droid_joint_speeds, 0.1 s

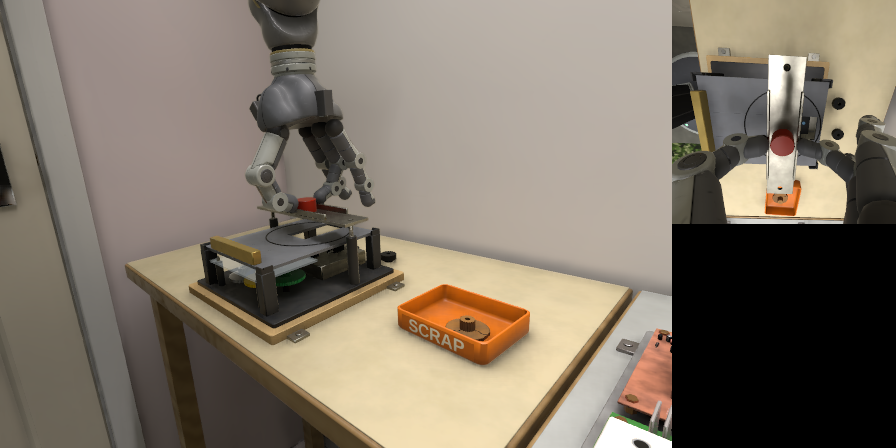R joints -22 19 -30 105 -8 68 -18, 569 -26 916, 1 0 -100, 98 -22 1, 33, tips 0 -31 159, 30 104 173, 0 26 161, -30 95 176. Torso joints 625. Camera 138 -383 1028, 79 56 -25, 57 -82 -7

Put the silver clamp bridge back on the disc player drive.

[0.01, 0.02, 0.02, 0.04, 0.04, -0.08, -0.03, 0.88, 0.000, 0.000, 0.000, 0.000, 0.000, 0.000, 0.000, 0.000, 0.000, 0.000, 0.000, 0.000, 0.000]
